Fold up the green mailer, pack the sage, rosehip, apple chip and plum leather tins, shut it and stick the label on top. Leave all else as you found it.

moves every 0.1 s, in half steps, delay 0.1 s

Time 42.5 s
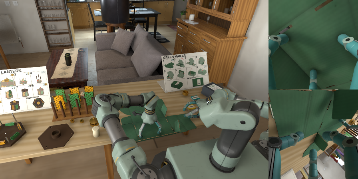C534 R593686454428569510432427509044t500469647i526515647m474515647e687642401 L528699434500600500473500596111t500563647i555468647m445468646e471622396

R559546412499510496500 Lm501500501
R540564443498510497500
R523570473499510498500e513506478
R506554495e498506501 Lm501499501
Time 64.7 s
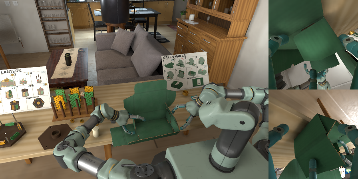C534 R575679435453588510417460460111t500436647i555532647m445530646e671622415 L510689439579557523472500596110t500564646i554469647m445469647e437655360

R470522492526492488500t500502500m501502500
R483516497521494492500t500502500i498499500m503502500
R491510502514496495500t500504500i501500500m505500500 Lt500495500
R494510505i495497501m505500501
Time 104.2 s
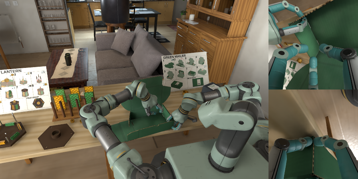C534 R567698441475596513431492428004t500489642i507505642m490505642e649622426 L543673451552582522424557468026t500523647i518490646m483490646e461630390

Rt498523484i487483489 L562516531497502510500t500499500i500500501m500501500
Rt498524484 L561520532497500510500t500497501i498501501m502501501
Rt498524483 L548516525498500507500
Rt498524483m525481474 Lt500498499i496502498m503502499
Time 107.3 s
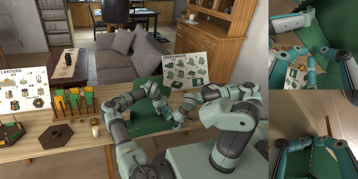C534 R567698441475596513431492429005t500488642i508504642m490505641e649622426 L558683460549585518420552472018t500515646i512487646m487487646e479633401

Rt498524483i492485492 Li501510500m499510500
Rt498524483 Li501510500m499511500
Rt498520487i495487495m522482477 L498522497i501511500m499511499
Rt498517489i499490497m519483481 L499508496496502505500i502512500m499512499
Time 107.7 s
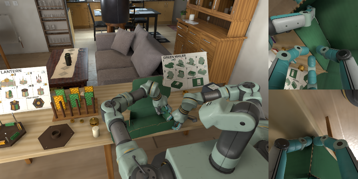C534 R567698441475596513431492428005t500488642i508504642m490505641e649622426 L558683460549585518419552472016t500515646i512488647m488489647e479633401

Rt498515491i500492499m517484484 L495488494t500503500i505511500m495511499
Rt498513493i500494499m515485486 L483466487498502501500
Rt498512494i497497499m513485488 L466450480500498497500t500505500i509507499m493506499
Rt498511494i496499498m511484488 L447450472502498493500i508502499m494499500
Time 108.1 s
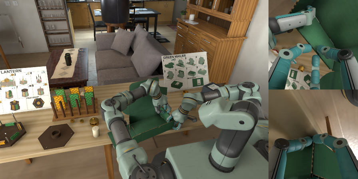C534 R567698442475596513431492428007t500489642i512500644m492507641e648622426 L557680460548586517419551472017t500518647i516497647m484499646e479632401

Rt498512493i495501498m511484488 L435466468504496492500t500503500i504494500m497491501
Rt498512494i495501499m511484489 L431480466505496489500t500503500i501490500m499490501
Rt498512494m510484489 L431486466505496489500t500505500i502490500m498491500
Rt498512494i495501499 L430488465505496489500m497495500
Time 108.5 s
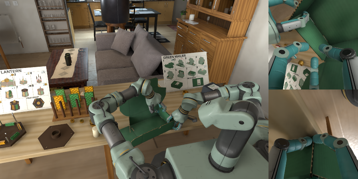C534 R567698442476596514431492428007t500489642i512501644m491507641e649622426 L546674455552583520422556471028t500522647i520492646m480491647e467630395

Rt499511494 L428488466505496489500t500505500i504496500m496496500
Rt499512494i495502499m510484490 L429488468503496488500t500504500m496497500
R499500496497500500500t499512494 L431486466503496488500t500505500i505497500m495497500
R498500497491502494500t499512494i494502499 L431486466503496488500
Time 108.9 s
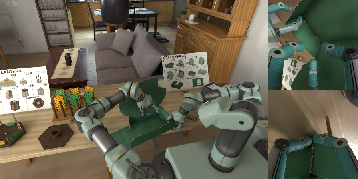C534 R567698441476596514431492428007t500489642i512501644m491507642e649622426 L534672450557579523427562471039t500528647i524486646m476486646e454633385

R499500498486502491500t499512493i494503498 L431488466505496489500t500505500i505497500m495497500
R497500500483504487500t499511493 L430488469505496489500
R497500500482504486500t499511493 L430490472507498490500t500505500i504497500m495497500
R497498500482504486500t499511494m509484490 L436490477512506493500m497498500
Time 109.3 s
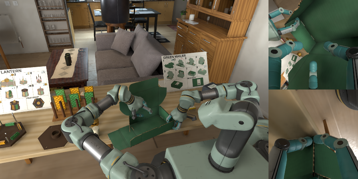C534 R567698441481598507429491430007t500489642i512503644m491507642e646621427 L522670445561574527432567471051t500534647i529484646m471483646e444635375

R497498500481504484500 L440492482519514496500t500505500i505497500m496498500
R498498501481504484500 L446494487524520499500
R498498501482504486500 L447494489527522503500t500505500i505497500m495498500
Rt499511494i493501498m508484491 L449494491528522504500
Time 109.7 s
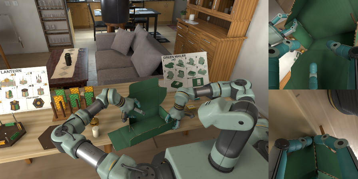C534 R567698441491599495426490433006t500489642i511504644m492507641e638619429 L510669442566569531431571487063t500540647i534480646m466481647e436639364

L447494492528522504500t500505500i504498500m495497500
L448494493530524503500i503498500
R502500499500500500500 L448494493530524503500t500505500i505497500m496497500
L448496493530524503500t500504500m497498500
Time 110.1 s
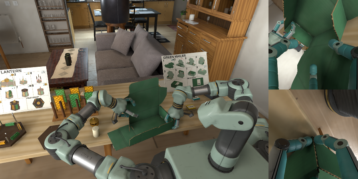C534 R567698441493599493426489434006t500489642i511504645m492507641e637619429 L502669441568565533429571506072t500544647i538478646m462478647e433640359

L450494492528524504500t500505500i505497500m495497500
L448494493528522504500t500504500
Rt499511494i492501497 L454494494527520503500
L469496495518514501500
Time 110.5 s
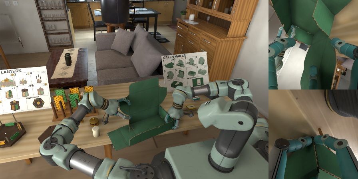C534 R567698442493599493426490433006t500489642i511504645m492507641e637619429 L492668440572561534431566529083t500550647i543475646m457475647e431642353

hold
Rt499511494m507484492
hold
hold
hold
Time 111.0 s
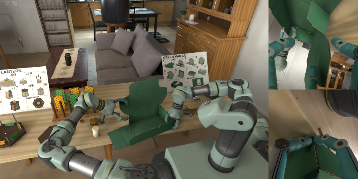C534 R567698441493599493426490433006t500489642i510505645m492507641e637619429 L490668440573560534432564534084t500550647i543475646m457475646e430642352

hold
L506496501
Rt499511494i491501496
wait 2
R502500499500504500500 L506512501514514505500t500502500i501499500m499499500
R502500499500506500500 L507524502526526508500t500504500i504498500m496498500
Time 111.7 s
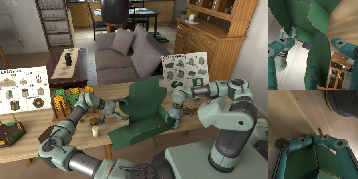C534 R567698441493599493426490433006t500489642i510505644m492507641e637619429 L491668440573560534432564534084t500550647i543475646m457475646e431642352

R502500499500508500500 L510536503534536510500t500505500i505497500m495497500
R502500499500508500500 L510538503537540510500t500503500i503498500m497498500
R502500499500508500500t499511494m506484493 L510538503537540510500t500505500i504498500m496498500
R502500499498508501500 L510538503537540510500
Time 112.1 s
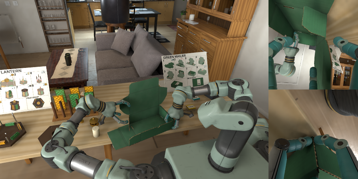C534 R567698442493599493424490436006t500489642i510505644m492507641e637619429 L492673441576558531437554556093t500555647i547473646m453473647e432646354

R502500499498510501500 L510538503537540510500t500505500i505497500m495497500
L510538503537540510500i503498500m497498500
R503500498500506500500t499511494i490501496 L510536503538540512500t500505500i505497500m495497500
L507534502535538511500
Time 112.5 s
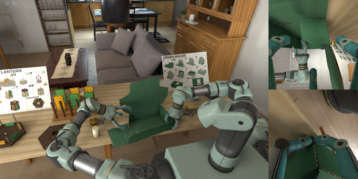C534 R566698442492599493421489440006t500489642i510505644m491507641e637620429 L493680441579556524451535579103t500560647i552470647m448470647e434650357

L506524501526526508500
hold
hold
hold
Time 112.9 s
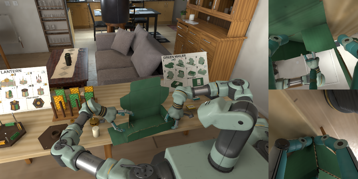C534 R566698442492599494420490440006t500489642i510505644m491507642e637620429 L494685442580556520464519591110t500563647i555468647m445468647e436652360

hold
L540506510
L571516520
L579534519
L553544511500498500500
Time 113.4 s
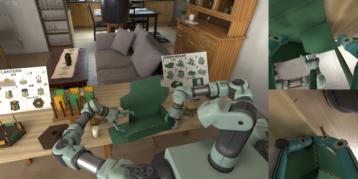C534 R566698441492599494420490440006t500489642i510505644m491507642e637620429 L501687444580556520464519592110t500563647i555468647m445468647e439655364

L524536502
L512518499501498502500
Rt499511494i490501495 L506506495508500504500
L508500491518500507500t500499500i508501500
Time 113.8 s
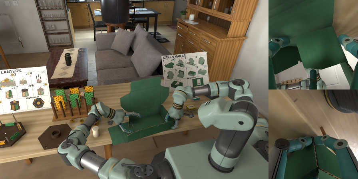C534 R566698442492599494420490440006t500488642i510505644m491506642e637620429 L505692445580556520464519591108t500564647i548467646m445468647e440657364

L509498488523500508500i509501500e486498478
L511496487527500510500i511500500e484496475
L511496487527500510500t500497500i512500500e485500473
L511496487527500510500t500495500i514500500
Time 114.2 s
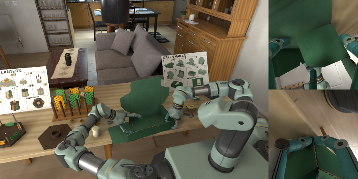C534 R567698442492599494420490440006t500488642i509505644m491506642e637620429 L505691443578558526463509593109t500567646i547466646m445468647e438656361

L509498488t500493501i515500500
L507500492512500503500t500492501i516500500
Lt500492501i517501499
Lt500491501i518501499
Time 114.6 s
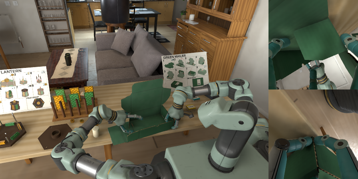C534 R567698441492599494420490440006t500489642i509505644m491506642e637620429 L506690442575558531463498593110t500567646i548466647m445468647e436656358

Li519501498
Lt500491501i520501498
Lt500491501i521501498
R502500499497502500500 Lt500490501i522501497
R500500500492500496500 Li523501497
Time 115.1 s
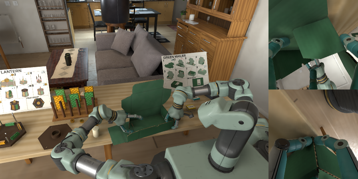C534 R567698441492599494420490440006t500489642i509505644m491507642e637620429 L506690442575558532463497593109t500566646i549466647m445468647e436656358

R500502500485496493500 L505508496502500499500t500490500i524501496
R500504500480494493500 L504508499t500489500i525502496
R500504500478494491500 Li526502496
R501504502478494491500 L503510498502502499500i527502495
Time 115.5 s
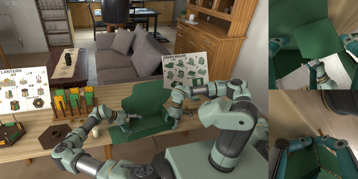C534 R567698441495599487421488440006t500489642i509506644m491506641e634620429 L506689442575558532462499593109t500565646i550467647m445468647e436656358

R500506500477494489500 Lt500489501
R501506502476494491500t499511494i490499495m505485494 Li528503495
R500508500476494491500 Li529503494
R500508500478494491500
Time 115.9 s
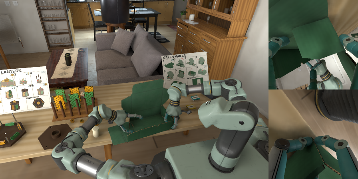C534 R567698442501597474423485439006t500489642i509506644m491506641e628621430 L506689443576557531462500593109t500564646i551467647m445468647e436656359

R500510500480492493500 Li530504493
R500508500485494493500t499511494m504485495 Li530504493
Li531504493
Li531504493
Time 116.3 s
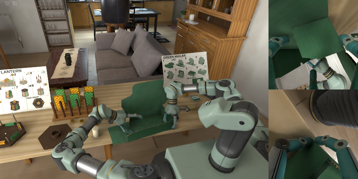C534 R567698442506593463424481438006t500489642i509506644m491506641e622622431 L506689443576557531462501592110t500565646i551467647m445468647e436656358

Rt499510494i490497494m503486495 Li532504492
hold
Lt500488501i533504492
hold
R500508497 Li534504491
R502510499494500499500
R500514500490500500500 Li535504491
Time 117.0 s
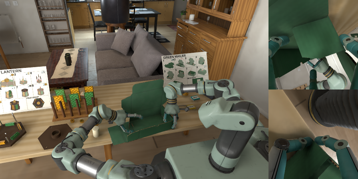C534 R567698442507592462424481438006t500489642i509506644m491506641e621622431 L506689443576557531461501592110t500565646i552468647m445468647e436656358

R500516500486500498500 L502512496
R500520500486500498500t499508496i490496494m503486496 Li536504490
R500522500486500498500t500507498i486491490m510493495 Lt500487501
R502524499486500498500
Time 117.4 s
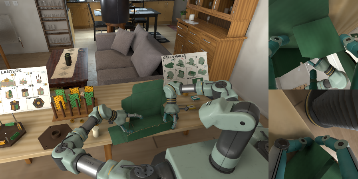C534 R567699442507590456424477440006t500489641i510506644m491507641e618624431 L506689443576557531461501592111t500565646i553468647m445468647e436656358

R502526499486500498500 Li536504490
R500526497486500498500 Li536503489
R500526497 Lt500486501i537503489
R502526496494498499500
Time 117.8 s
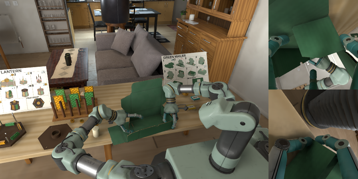C534 R566699442507586449423473442007t500489642i511507644m492507640e615626431 L506689443576557531461501592111t500565647i553468647m445468647e437656359

hold
R501524494 Li537503489
Li538503489
Lt500485501
Li538503488
hold
Li538503488
hold
R502524496494496499500 Li539503488
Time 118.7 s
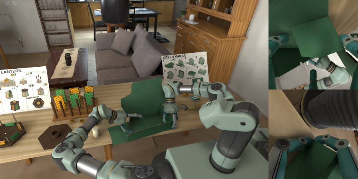C534 R566699442507585449423472443007t500489642i511506644m493507640e614627431 L506689443576557531461501592111t500565647i554468647m445468647e437656359

R502524496490496497500 Lt500485501
R502526496489496495500
R502526496488498494500 Li539503487
R502526496488498494500
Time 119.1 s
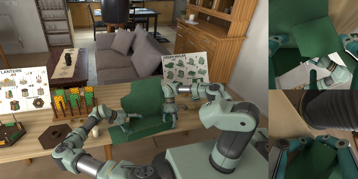C534 R566700442509583446423471443007t500489642i512507644m493507640e612628431 L506689443576557531461501592111t500565647i554468647m445468647e437656359

R502526496488498494500
R502526496489496495500 Li539503487
hold
hold
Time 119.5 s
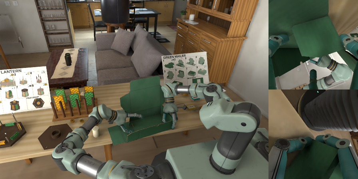C534 R566700442510581443423470444008t500489642i513507644m493507639e609629431 L506689443576557531461502592111t500565647i554469647m445468647e437656359

Lt500484500
Li539502487
Lt500483500
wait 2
R504526495489498495500
R504528495485498496500 Li540502486
R504530495482498496500
R502530496481496494500 Lt500483500
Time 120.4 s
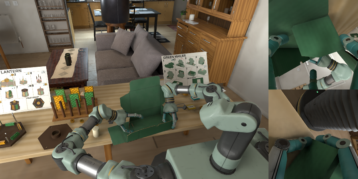C534 R566700442509581442423469445008t500489642i513507644m493507639e608629431 L506689443576557531461502592111t500565647i555469647m445468647e437656359

R504532495478496494500
R502532496478496494500
hold
hold
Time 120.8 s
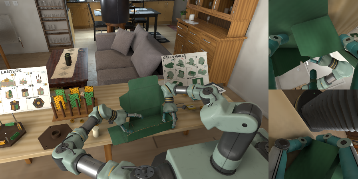C534 R566700443510578438423467446009t500488643i514506643m493506640e604632430 L506688443576557532461501592111t500565647i556469646m445468647e437656359

Lt500483500i538499487
hold
Lt500482500i538498487
Li537498487
Li537497487
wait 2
R507532490485498489500 Li537496488
R506532491487496485500
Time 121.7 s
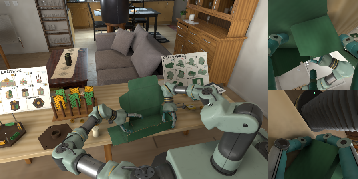C534 R566700443510578439423466445009t500488643i514506643m493506640e603632430 L506688443576557532461501592111t500564647i556470646m445468647e437656359

R505532489489494481500 Li536496488
R505532489490492480500 Li536496488
R505532486489490478500
R504532485491490477500 Lt500483501
